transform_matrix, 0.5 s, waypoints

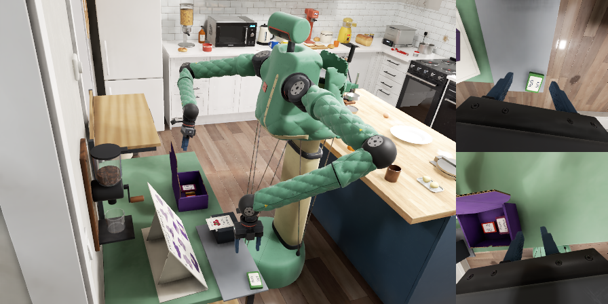R 591 -77 181, 22 20 -96, 0 -98 -21, 35. L 497 680 124, -1 9 -100, -99 15 3, 75. Base. Camera 970 1633 1194, -30 -81 -51, -95 32 6
right matrix: 0.976 -0.001 0.217 0.591 -0.045 -0.979 0.201 -0.077 0.212 -0.206 -0.955 0.181; gripper: 0.035
left matrix: -0.152 -0.988 -0.013 0.497 -0.984 0.151 0.092 0.680 -0.089 0.027 -0.996 0.124; gripper: 0.075
base: 0.000 0.000 0.000

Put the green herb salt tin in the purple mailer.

right matrix: 0.976 -0.001 0.218 0.591 -0.046 -0.978 0.201 -0.076 0.213 -0.206 -0.955 0.181
left matrix: -0.159 -0.987 0.002 0.483 -0.987 0.159 -0.005 0.755 0.004 -0.003 -1.000 0.122; gripper: 0.070
